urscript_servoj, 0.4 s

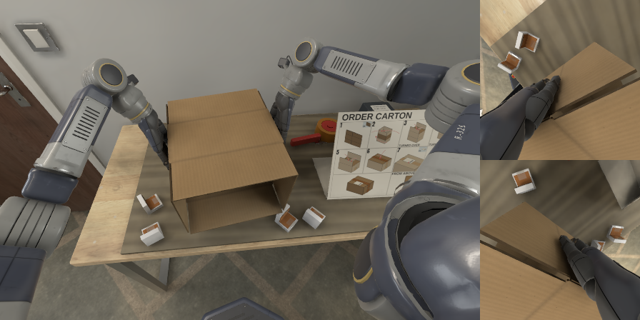R joints 53 98 -100 69 131 -82 110, 530 -220 259, 3 91 -41, -20 -40 -89, 29, tips 56 104 74, 27 143 97, 4 153 102, -18 145 97, -40 123 85. L joints 6 71 -46 55 77 -104 128, 551 -44 260, -17 -89 -41, 11 -43 89, 29, tips 55 -104 74, 27 -144 97, 4 -153 102, -17 -145 98, -40 -123 85. Torso joints 622. Base. Head -20 50. Camera 108 -28 679, 60 -22 -77, -34 -94 0
servoj([0.9164, 1.7114, -1.7455, 1.2053, 2.2871, -1.4376, 1.9271]) # right
rq_move(177) # right
set_thumb([0.056, 0.104, 0.074]) # right
set_index([0.027, 0.143, 0.097]) # right
set_middle([0.004, 0.153, 0.102]) # right
set_ring([-0.018, 0.145, 0.097]) # right
set_little([-0.040, 0.123, 0.085]) # right
servoj([0.1132, 1.2425, -0.8048, 0.9601, 1.3479, -1.8087, 2.2332]) # left
rq_move(177) # left
set_thumb([0.055, -0.104, 0.074]) # left
set_index([0.027, -0.144, 0.097]) # left
set_middle([0.004, -0.153, 0.102]) # left
set_ring([-0.017, -0.145, 0.098]) # left
set_little([-0.040, -0.123, 0.085]) # left
set_torso([0.622])
set_base([0.000, 0.000, 0.0000])
set_head([-0.3498, 0.8724])

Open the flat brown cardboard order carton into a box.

servoj([0.9187, 1.7013, -1.7381, 1.2097, 2.3003, -1.4296, 1.9254]) # right
rq_move(216) # right
set_index([0.028, 0.141, 0.100]) # right
set_middle([0.004, 0.147, 0.109]) # right
set_ring([-0.018, 0.143, 0.099]) # right
servoj([0.1150, 1.2309, -0.7965, 0.9722, 1.3581, -1.7961, 2.2375]) # left
rq_move(216) # left
set_index([0.027, -0.141, 0.100]) # left
set_middle([0.004, -0.147, 0.109]) # left
set_ring([-0.017, -0.142, 0.100]) # left
set_little([-0.041, -0.123, 0.085]) # left
set_base([0.006, 0.011, -0.0341])
set_head([-0.3518, 0.8722])
